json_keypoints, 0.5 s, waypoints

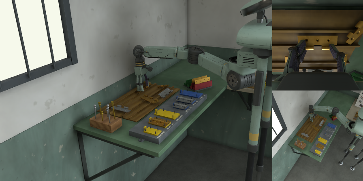R 854 -5 39, -11 0 -99, -1 -100 0, 73. Base. Camera -169 1510 768, 54 -75 -38, -83 -56 -6
{"arm": {"points": [866.7, -4.4, 158.0, 854.1, 41.8, 38.5, 853.6, -51.5, 38.9]}, "base": [0.0, 0.0, 0.000]}

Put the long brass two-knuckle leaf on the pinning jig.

{"arm": {"points": [823.6, 34.9, 208.3, 820.6, 71.1, 86.5, 803.7, -10.7, 91.4]}, "base": [-0.1, 0.0, 0.000]}
